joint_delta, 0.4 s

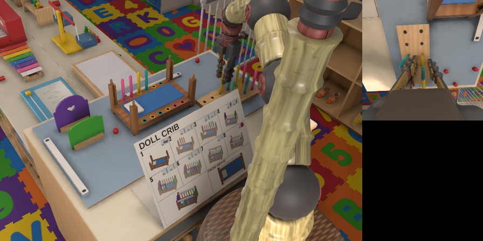R joints 30 48 19 58 0 55 -126, 689 -379 125, 0 0 -100, 100 10 0, 30. Torso joints 231. Base. Camera -199 460 1037, 58 -42 -70, -54 -84 5

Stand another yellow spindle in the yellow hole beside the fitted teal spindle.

R500510506498499484501500
